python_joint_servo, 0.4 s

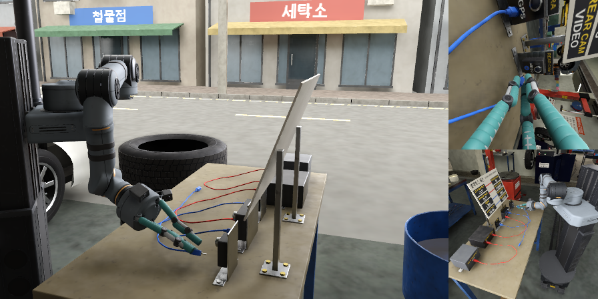R joints -12 115 88 102 -24 -91 73, 331 -455 46, 61 -71 -35, 63 16 76, 14. Torso joints 854. Base. Camera 154 -1252 461, 29 93 -23, 95 -30 1
arm.servo_j([-0.203, 1.999, 1.541, 1.778, -0.418, -1.581, 1.271])
arm.gripper.move(0.014)
torso.move(0.854)
base.move(0.000, 0.000, 0.000)

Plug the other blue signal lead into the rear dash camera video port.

arm.servo_j([-0.205, 1.987, 1.544, 1.769, -0.406, -1.578, 1.276])
arm.gripper.move(0.000)
base.move(0.000, 0.000, -0.001)
